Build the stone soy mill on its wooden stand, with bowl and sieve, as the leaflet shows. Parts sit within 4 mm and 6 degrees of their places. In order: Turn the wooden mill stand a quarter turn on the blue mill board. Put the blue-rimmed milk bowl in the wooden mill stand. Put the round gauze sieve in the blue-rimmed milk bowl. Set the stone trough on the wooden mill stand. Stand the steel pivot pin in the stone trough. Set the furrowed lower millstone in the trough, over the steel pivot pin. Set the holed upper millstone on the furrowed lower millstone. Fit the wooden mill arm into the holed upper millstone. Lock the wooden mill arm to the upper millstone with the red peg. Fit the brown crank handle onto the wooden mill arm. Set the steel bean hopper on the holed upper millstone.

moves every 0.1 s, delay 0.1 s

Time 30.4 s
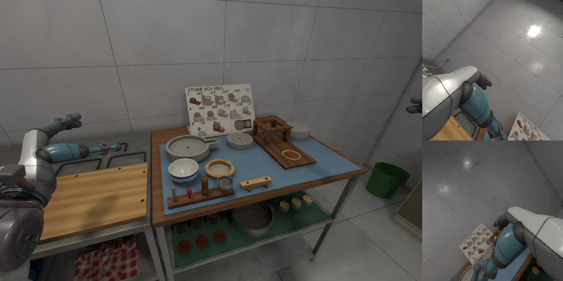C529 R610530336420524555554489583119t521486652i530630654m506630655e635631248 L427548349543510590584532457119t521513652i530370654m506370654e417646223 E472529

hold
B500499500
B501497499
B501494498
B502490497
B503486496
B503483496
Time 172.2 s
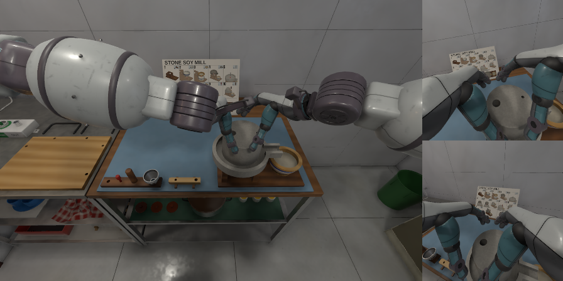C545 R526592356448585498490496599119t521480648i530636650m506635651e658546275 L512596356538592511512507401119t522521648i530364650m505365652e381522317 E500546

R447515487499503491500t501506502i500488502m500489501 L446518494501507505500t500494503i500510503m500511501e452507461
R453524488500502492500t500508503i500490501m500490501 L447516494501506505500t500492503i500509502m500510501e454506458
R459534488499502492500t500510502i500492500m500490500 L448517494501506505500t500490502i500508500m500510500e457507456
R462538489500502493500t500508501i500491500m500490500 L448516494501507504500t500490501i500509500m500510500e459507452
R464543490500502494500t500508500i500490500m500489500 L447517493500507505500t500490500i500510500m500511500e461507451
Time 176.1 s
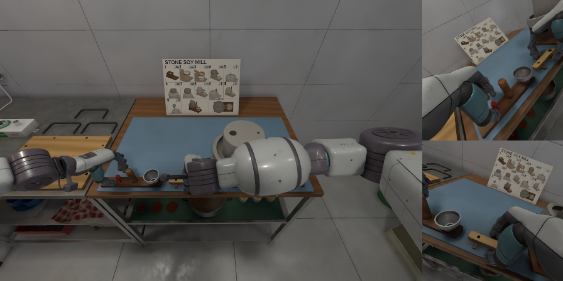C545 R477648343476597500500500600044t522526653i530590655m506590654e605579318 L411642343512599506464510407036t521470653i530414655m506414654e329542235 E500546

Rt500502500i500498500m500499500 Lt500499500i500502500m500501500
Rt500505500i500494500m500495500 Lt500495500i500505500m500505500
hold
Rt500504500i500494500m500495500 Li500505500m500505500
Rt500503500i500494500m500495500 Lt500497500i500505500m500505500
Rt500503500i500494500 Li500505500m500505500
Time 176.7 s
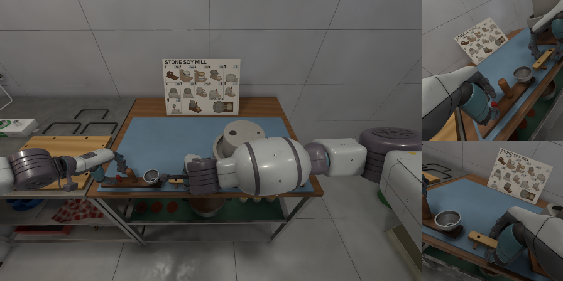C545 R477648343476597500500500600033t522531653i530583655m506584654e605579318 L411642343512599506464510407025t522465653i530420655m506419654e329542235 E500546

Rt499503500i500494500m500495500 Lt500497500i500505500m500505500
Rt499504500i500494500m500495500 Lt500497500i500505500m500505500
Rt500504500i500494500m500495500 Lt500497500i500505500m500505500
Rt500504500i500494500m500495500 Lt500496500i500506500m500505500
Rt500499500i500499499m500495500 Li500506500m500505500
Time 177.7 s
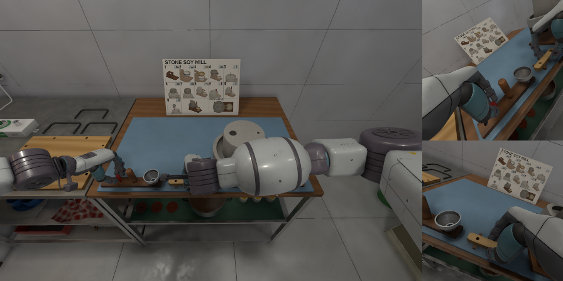C545 R477648343476597500500500600018t521536653i530573655m506575654e605579318 L411642343512599506464510407010t521462653i530430655m506433654e329542235 E500546

Rt503523493i499483494m501492497 Lt502478493i499515494m500505497
Lm501506497
Li499513495m501507497
hold
hold
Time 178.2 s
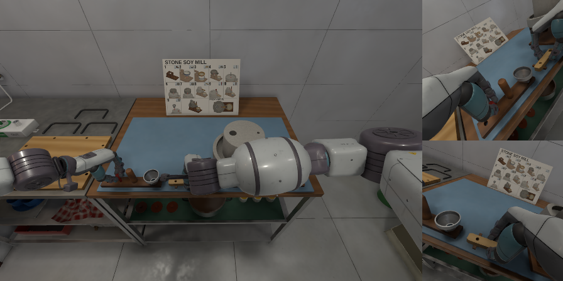C545 R477648343476597500500499600017t521536653i530572655m506574654e605579318 L411642343512599506464510407004t521457652i530434654m506433654e329542235 E500546

R500490500e500491503 L500490500
R501478500e502485505 L500480500
R506465501e507478504 L502469500
R511460501e513476502 L505464500t502487497i499509497m500505498
R516453503e517471499 L513458502
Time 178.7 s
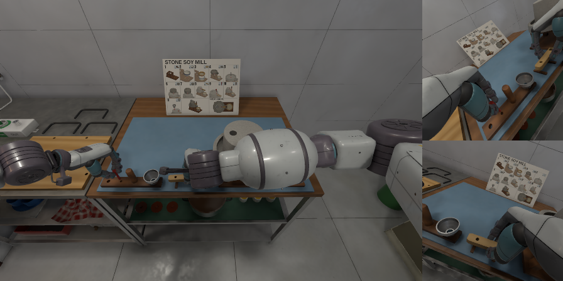C545 R479638343476597501500499600017t521536653i530572655m506574654e607573319 L412633343512599506464511407003t521457652i530434654m506433654e329541232 E500546

R520453503e520470497 L519459503
R521453504e522468495 L526460506
R521454504e521469494 L531465507
R520452505e521469492 L537469508
R521454504499499499500e520470491 L540473508t502486495m501505497
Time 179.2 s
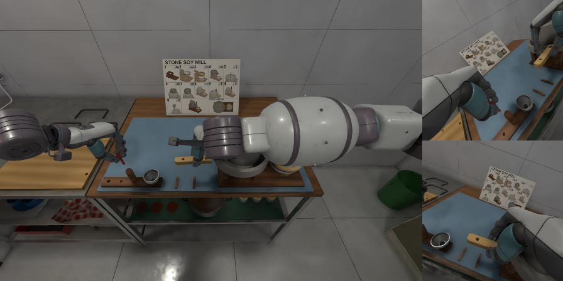C545 R489613345475597501500499600017t521536653i530572655m506574654e617557318 L424613345512599506464510407004t521458653i530434655m505433654e329538236 E500546

R522453504e521469489 L542474508
R525456505e524472485 L543477508t503484495i499511495m501506497
R531462506t504523493m500494497e528477479 L543476509
R539472507e536483471 L543477508t503482494i499513494
R546485508e540491464 L543477508t503481494
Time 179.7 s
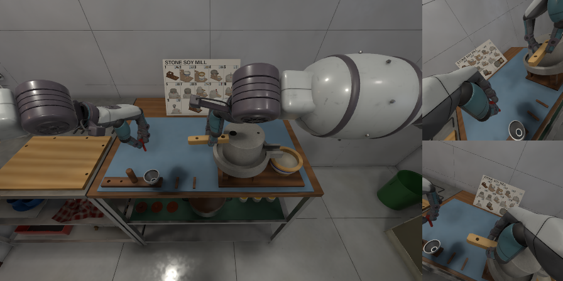C545 R503591348476597500500500600017t521536653i530572655m506574654e630543310 L446600350512599506464510407003t522458653i530434654m506433654e334531256 E500546

R550493510e541495459 L543476508
R551499510e539499457 L543476508
R551500510e535499456 L543477508
R550500510e532499456 L543477508
R551500510e528498456 L542476509
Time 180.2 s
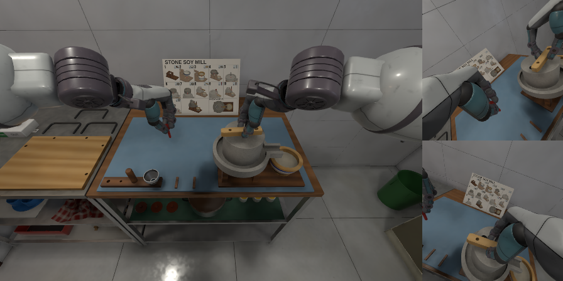C545 R529588353476597500500500600017t521536653i530572655m506574654e650540289 L468587354512599506464510407003t522457653i531435654m506433654e345523278 E500546

R551501510e527499456 L542477509
R551501510i499482493m500494498e524499457 L542477508
R550502510e521499459 L541480507
R548502509 L537482507
R540511508 L525494505
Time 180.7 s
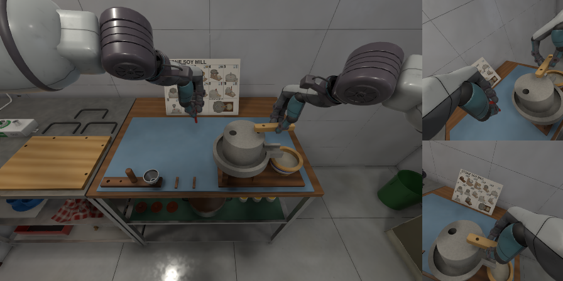C545 R556589358476597500500500600017t521536653i531572655m506574654e663539267 L490576359512599506464510407003t522457653i531435654m506433654e361512297 E500546

R529520506 L511505502
R515526504 L502508501
R505527502 L500505501
R501523500
R501518500
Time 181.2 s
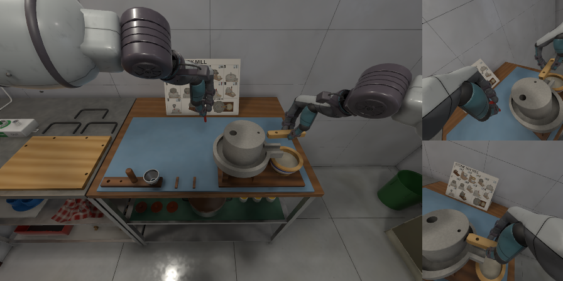C545 R567600360476597499500500600017t521536653i531572655m506574654e667542257 L495577360512599507464510407003t522457653i531435654m506433654e367512303 E500546

R501511500
R500506500
R499502500
hold
hold
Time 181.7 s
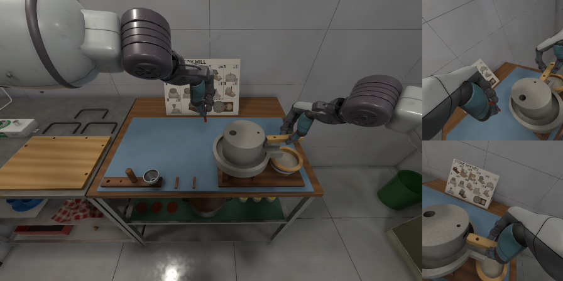C545 R567604360476597500500500600017t521536653i531572655m506574654e666544257 L495577360512599507464511407003t522457653i531435654m506433654e367512303 E500546

R500500500t505522494
hold
hold
R499500501501502501500
R498500502502504502500
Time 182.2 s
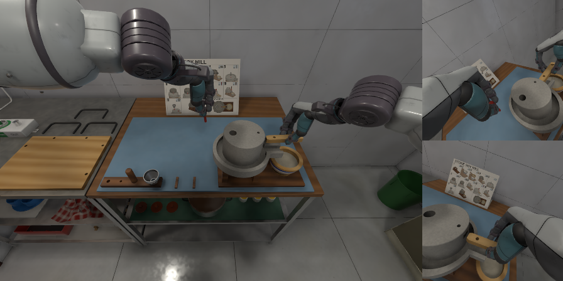C545 R566604360476597500500500600017t522536653i531572655m506574654e666544257 L495577360512599507464511407003t522457653i531435654m506433654e367512303 E500546

R497500502
R496500500
R493500500
R491500500e497497508
R488500500
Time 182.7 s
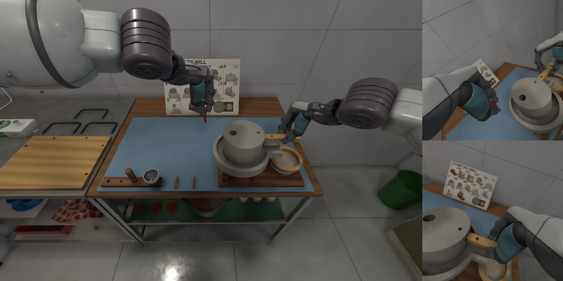C545 R564604361474597502503498600017t522536653i531572655m506574654e666544258 L495577360512599507464511407003t522457653i531435654m506433654e367512303 E500546

R486499500
R485500499
R485500499
R484501500
R485500500
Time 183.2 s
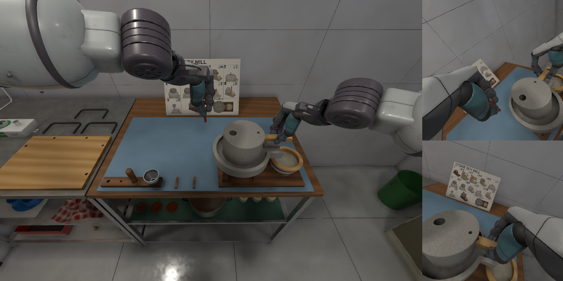C545 R556604361475597502503498600017t522536653i531572655m506574654e664544264 L495577360512599507464510407003t522457653i531435654m506433654e367512303 E500546

R489500500i498481492m500496498
R492500500
R495500500
R497500500
hold
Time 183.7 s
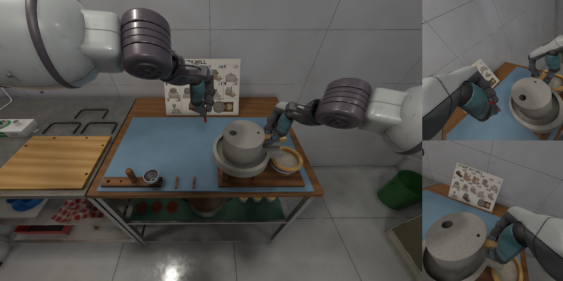C545 R552604361475597502503498600017t521536654i529572655m506574654e662545269 L495577360512599507464511407003t522457653i531435654m506433654e367512303 E500546

hold
Rt503517495i500486495m500497499
R499499500t501506499i500495499m500499500
Rt500499500i500501500m500501500 Lm500507497
hold
Rt501499500m500501500
Ri500501500m500501500
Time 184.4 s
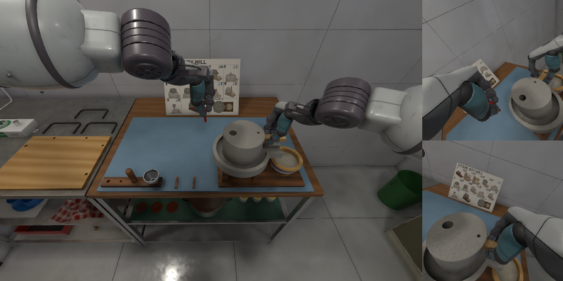C545 R551604361475597502503498600020t521534654i529573655m506575654e661545269 L495577360512599507464510407003t522457653i531435654m505433654e367512303 E500546

Rt501498500i500503500m500503500
Rt500494499i500509499m500507500
Rt500492499i500513499m500510500
R500499500t500491500i500514500m500512500
R500491500t500495500i500509500
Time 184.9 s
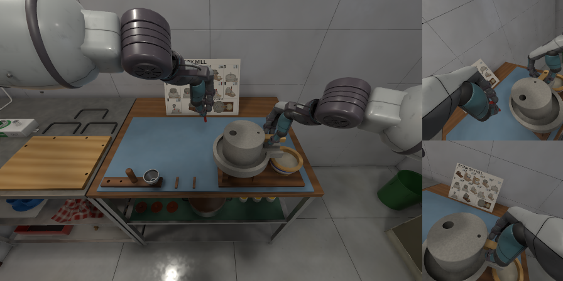C545 R551604361475597502503498600033t521528653i529582654m506582654e662545269 L495577360512599507464511407003t522457653i531435654m505434654e367512303 E500546

R501481500t500499500
R503471500t500502500
R508468499501497500500e505486490
R524477499502491500500
R542491499503486501500
